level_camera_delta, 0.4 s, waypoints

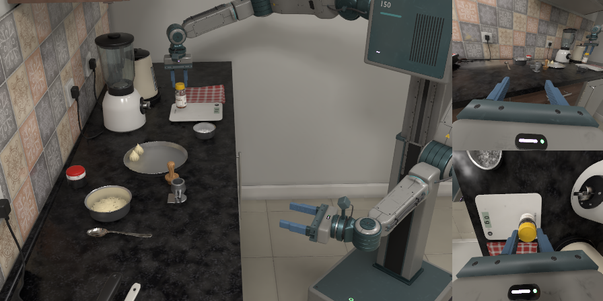R -205 816 1978, 0 100 0, -100 0 -7, 38. L 157 856 1132, -91 0 41, 41 0 91, 75. Camera 961, -1 50 87, 100 2 0

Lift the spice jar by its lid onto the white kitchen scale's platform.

R515518501500500500490 L500500500500500500500
